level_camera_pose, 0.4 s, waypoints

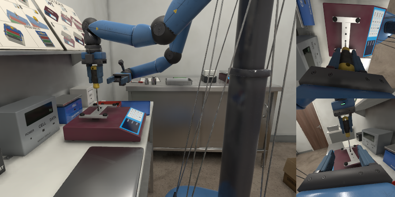R -178 151 976, -25 6 -97, -97 -1 25, 70. L -235 121 813, 0 100 0, 98 0 -22, 32. Base. Camera 363, 0 25 97, 100 1 0
R456538494475506403403499525070 L441530453500600500598500478032 B500500500

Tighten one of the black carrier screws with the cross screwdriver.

R455538494475506403403500525070 L441531453500600500545500411000
